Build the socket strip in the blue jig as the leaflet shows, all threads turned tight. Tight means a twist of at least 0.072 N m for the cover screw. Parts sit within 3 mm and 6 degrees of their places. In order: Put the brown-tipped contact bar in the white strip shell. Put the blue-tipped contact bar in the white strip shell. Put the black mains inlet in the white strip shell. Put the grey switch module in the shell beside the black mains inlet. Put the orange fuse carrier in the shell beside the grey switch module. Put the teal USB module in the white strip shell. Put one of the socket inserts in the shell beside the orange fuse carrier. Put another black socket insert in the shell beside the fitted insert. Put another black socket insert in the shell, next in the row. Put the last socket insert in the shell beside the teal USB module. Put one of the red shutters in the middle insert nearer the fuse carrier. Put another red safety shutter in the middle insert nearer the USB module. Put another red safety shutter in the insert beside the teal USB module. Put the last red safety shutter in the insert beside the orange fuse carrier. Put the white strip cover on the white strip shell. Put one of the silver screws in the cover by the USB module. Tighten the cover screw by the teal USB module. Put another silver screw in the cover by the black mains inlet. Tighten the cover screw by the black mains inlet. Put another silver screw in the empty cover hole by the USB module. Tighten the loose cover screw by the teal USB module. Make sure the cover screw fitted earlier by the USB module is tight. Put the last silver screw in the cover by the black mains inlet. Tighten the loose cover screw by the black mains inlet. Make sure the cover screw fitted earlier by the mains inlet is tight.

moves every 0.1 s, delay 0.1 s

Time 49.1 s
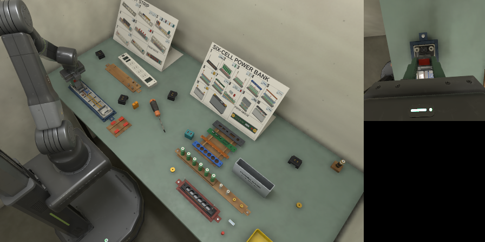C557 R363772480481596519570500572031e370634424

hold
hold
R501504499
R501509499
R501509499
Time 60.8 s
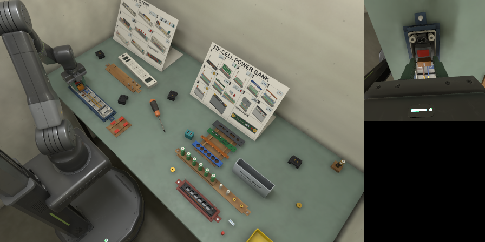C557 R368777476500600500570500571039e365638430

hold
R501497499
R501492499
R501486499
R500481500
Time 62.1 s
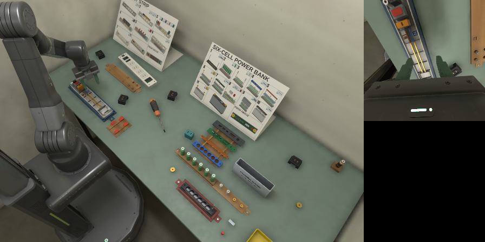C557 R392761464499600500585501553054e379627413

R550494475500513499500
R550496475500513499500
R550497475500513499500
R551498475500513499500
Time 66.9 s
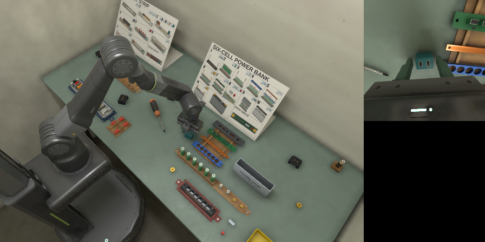C557 R512780405500600500584500446054e453650399

hold
hold
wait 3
R499496500
R498492500500499500500
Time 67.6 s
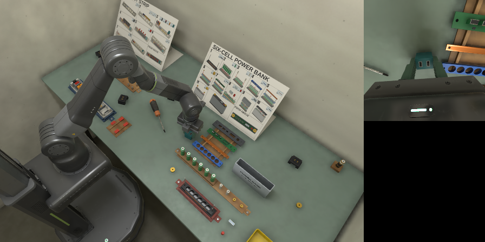C557 R512780405500600500584500446037e453650399

R496486501500497500500
R493480502500495500500
R483474505500491500500
R472471508500488500500
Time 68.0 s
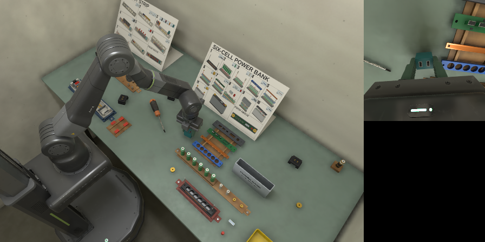C557 R511775406500600500586500449037e450647398

R463470512500486500500
R457473514500485500500
R453477515500484500500
R451480515500484500500
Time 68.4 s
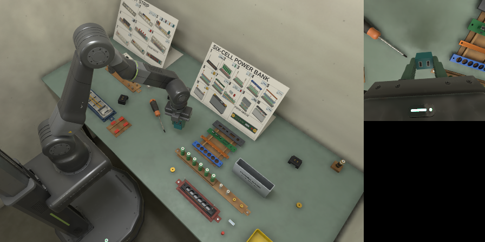C557 R497763411500600500595500468037e435636398

R451482516500484501500
R450485516500484501500
R449487516500484501500
R449489516500484500500
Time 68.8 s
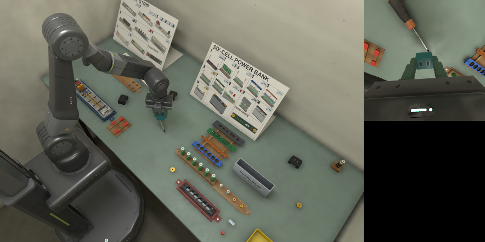C557 R476756417500600500600500491037e418628396

R449491516501484500500
R449492516501485501500
R449494516500485501500
R449496517500484501500
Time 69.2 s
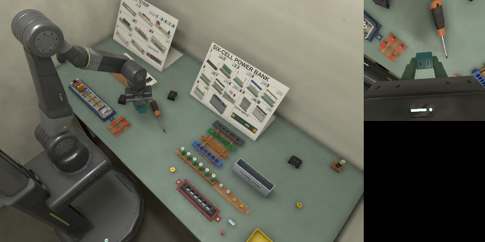C557 R455752424500600500599500514037e403623393

R448499517500484501500
R449501517501484501500
R449505517501484501500
R449508517500484501500
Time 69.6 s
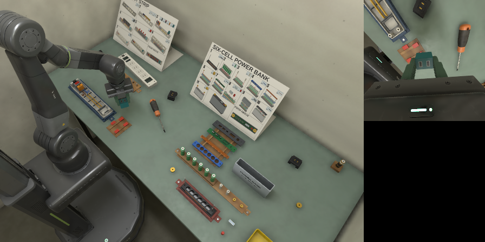C557 R433751432500600500593500537037e392621390

R451514516500484501500
R454520516501485501500
R461527513501486501500
R469532510500486501500
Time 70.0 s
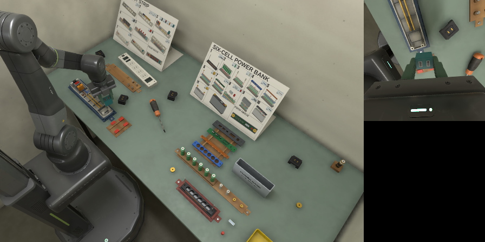C557 R412757438500600500582500558037e387621394

R481531507500488501500
R491526504500492500500
R498518501501496500500
R500512499
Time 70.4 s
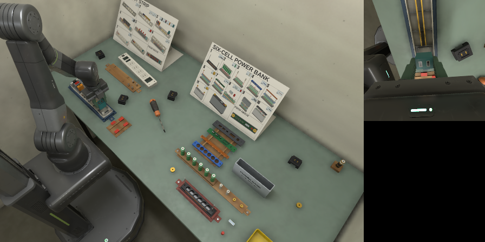C557 R404768441500600500571500570037e385626409

R501506499
hold
hold
hold
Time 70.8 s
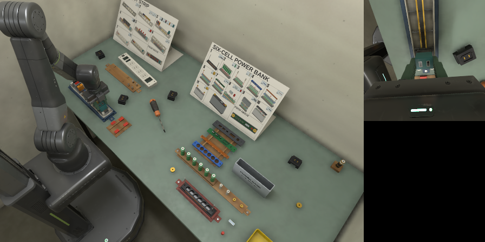C557 R403772442500600500570500572037e385628413

hold
hold
R501500499
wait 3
R501505499
R501509499
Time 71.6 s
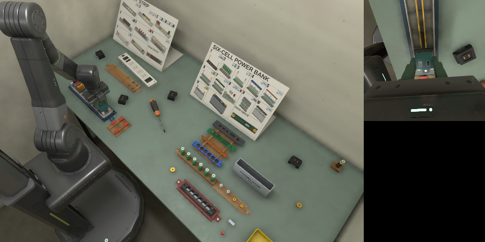C557 R404773441500600500570500571037e385628413

R500509500
R500507500
R500506499
R500505499
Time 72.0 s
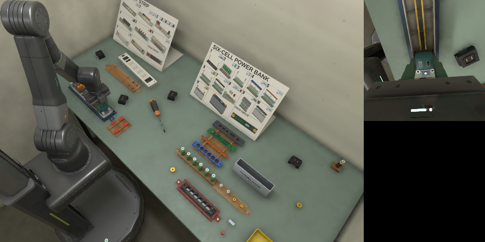C557 R404776442500600500570500572037e386630418

R500503499
hold
hold
R500500499500500500510
hold
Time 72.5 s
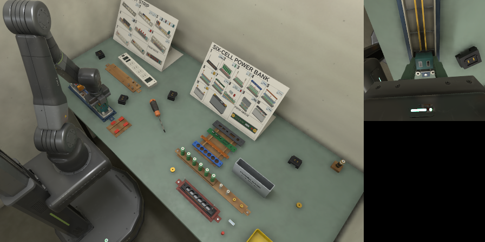C557 R404778442500600500570500571037e386631420

hold
hold
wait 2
R501497499
R501493499
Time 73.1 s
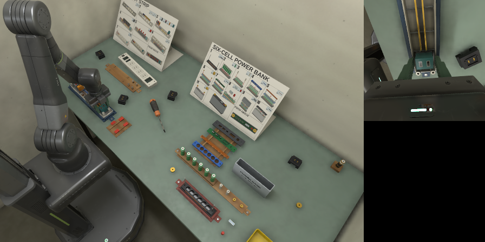C557 R404778441500600500570500571047e386631420

R500487500
R500482500
R499480506500497500513
R496480517500492500500
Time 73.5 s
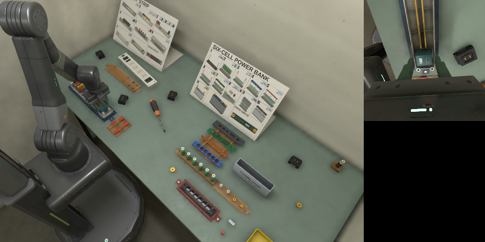C557 R404773442500600500570500571047e386628414

R493483530500487500500
R491488540500483500500
R490492546500482500500
R490494548500482500500
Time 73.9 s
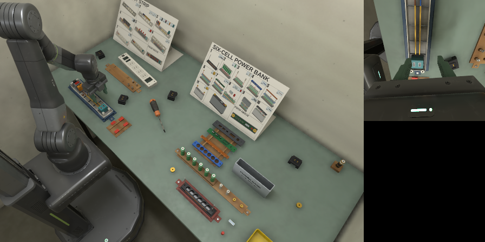C557 R402766451500600500559500581060e384627411

R490495549500482500500
R490496548500482500500
R489497548500482500500
R489498548501481500500
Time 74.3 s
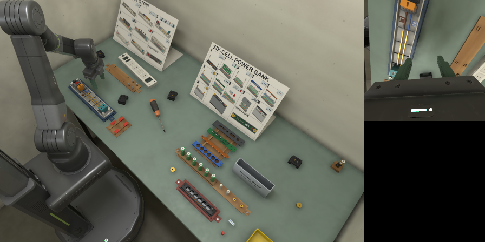C557 R397764474500600500532500595060e381631421

R490499548501481500500
R490500548501482501500
R489501548500482501500
R490501547500482500500
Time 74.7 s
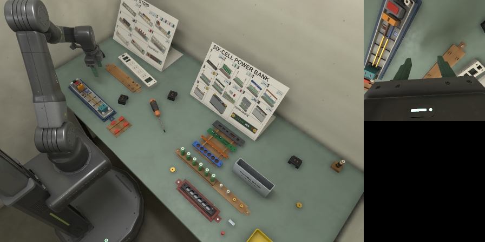C557 R393763492500600500508500600060e379638432

R490501547501482500500
R490502547501482500500
R489504548501482500500
R489505548501482500500
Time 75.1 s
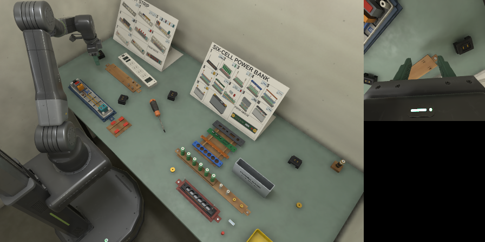C557 R389764513500600500482500598060e377648444

R490506546501482500500
R491508544501483500500
R492511537501485500500
R494513526500488501500
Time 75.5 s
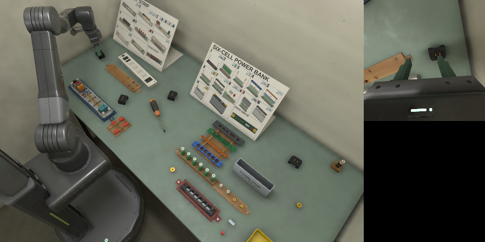C557 R384767534500600500456501590060e374661457

R496513514500492501500
R499510505501497500500
R500506500
R500502498
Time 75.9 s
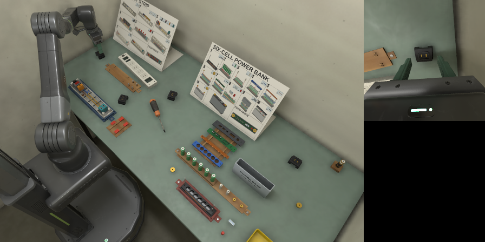C557 R382773544500600499443500582060e374670463

hold
hold
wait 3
R500498498
hold
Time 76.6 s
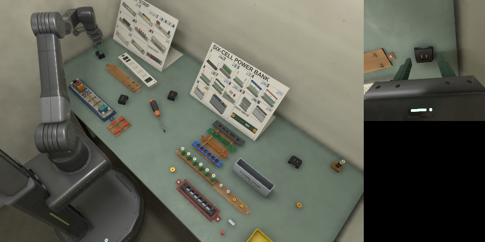C557 R382774544500600500443500582060e373670463

hold
hold
R500506498
R500513497
R499514498
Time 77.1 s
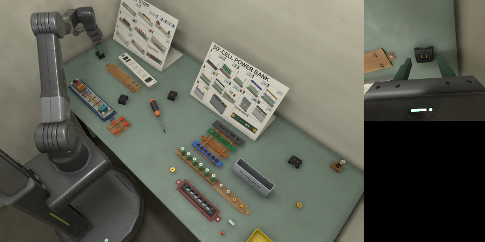C557 R382774544500600500443500582060e373671463

R499510499
R500507499
R501505498
R500503498
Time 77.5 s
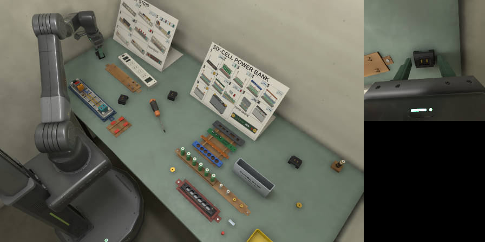C557 R382780544500600500443500582060e373673464

hold
R500499499
R500499499500500500472
hold
hold
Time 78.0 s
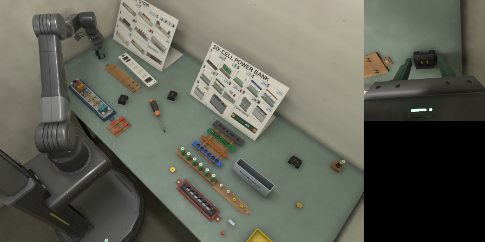C557 R382781543500600500443500582060e373674465

hold
hold
hold
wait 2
R500495499
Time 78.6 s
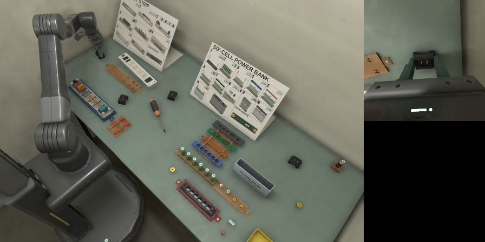C557 R382781543500600500443500582043e373674465

R500491498
R500486494500504500500
R499482487500510500500
R498478475500517500500
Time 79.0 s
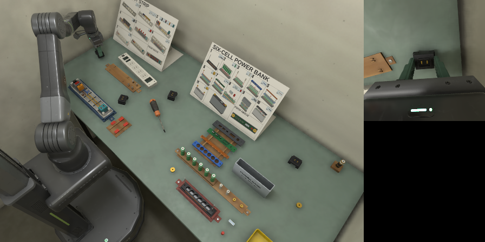C557 R382778543500600500445500583043e373671464

R496477462500522500500
R495479452500525500500
R495483447500527500500
R496486446500528500500
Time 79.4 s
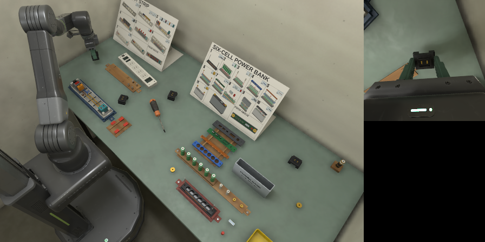C557 R380769526500600500477500597043e373657453

R495488445499528500500
R494489444499528500500
R494491443499528500500
R495493443500528500500
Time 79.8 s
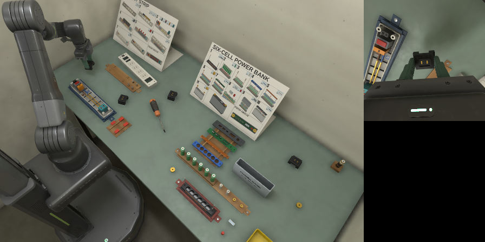C557 R377764502500600500518500598043e372642438

R495495444500528500500
R495498446499527500500
R496501450499525501500
R497505461499520501500
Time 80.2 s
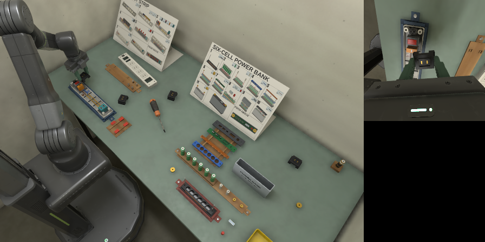C557 R375763479500600500556500583043e371633423

R498508473500515500500
R499510486
R500508495500502500500
R501505499
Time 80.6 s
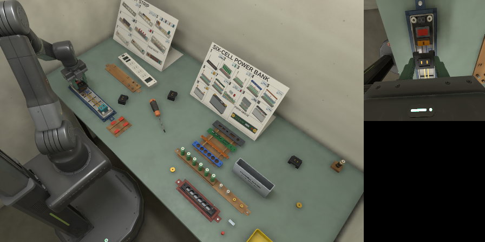C557 R374766470500600500570500572043e371630418

hold
hold
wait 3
R501500500
hold
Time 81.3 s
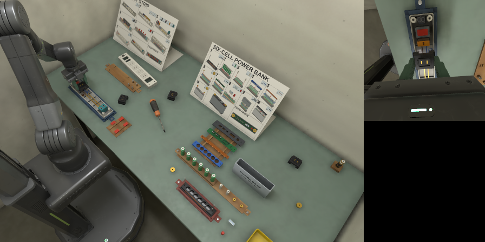C557 R374767470500600500570500572043e370631419

hold
hold
R500506499
R500514500
R500518500
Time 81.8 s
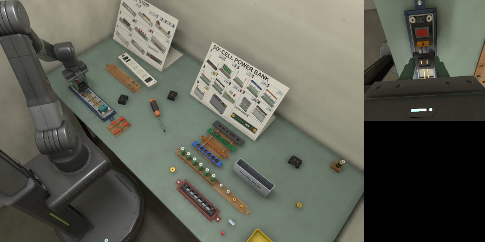C557 R374768470500600500570500572043e370631420

R500516500
R500512499
R501508499
R501505499
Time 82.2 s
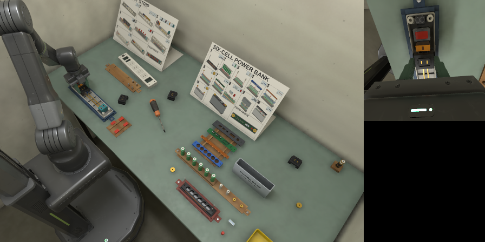C557 R374775470500600500570500572043e369635426

R501505499
R500506499
R500505500
R500503500
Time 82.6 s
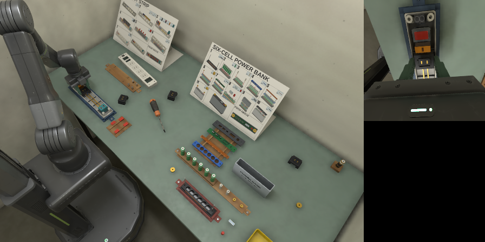C557 R374777470500600500570500572043e368637429

hold
hold
R501500499500500500510
hold
hold
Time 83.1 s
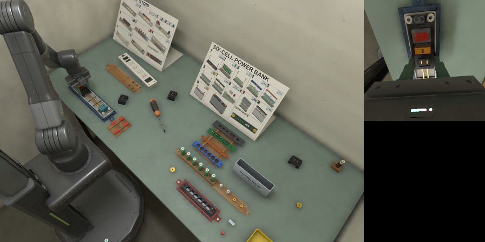C557 R374779470500600500570500572046e368637429

hold
R500493499
R500482499
R501472502501497500507
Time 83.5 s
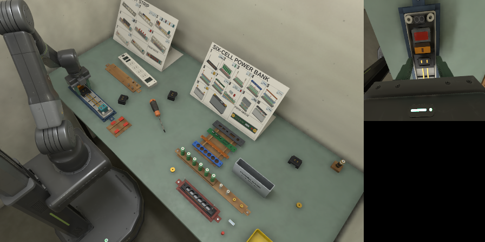C557 R374777470500600500570500572053e368637429

R502467507500492500500
R503470518500488500500
R505476532500486500500
R507486542500485500500
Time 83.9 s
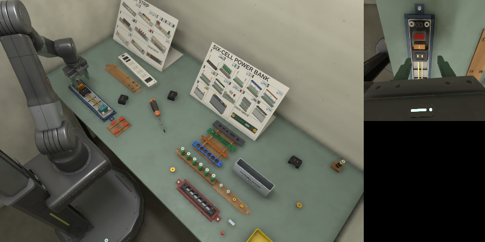C557 R375764476500600501560500580060e371631420

R508495546500484500500
R508502545500484500500
R507507541500485500500
R506510533500488500500
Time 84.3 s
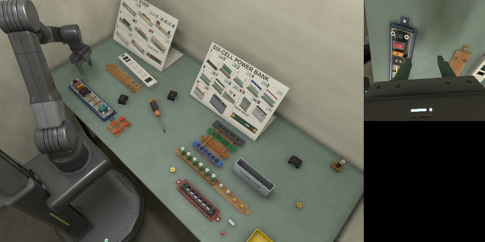C557 R378763495500600500540500592060e373636429

R504511524500491499500
R502510514501494499500
R501509505
R501506500
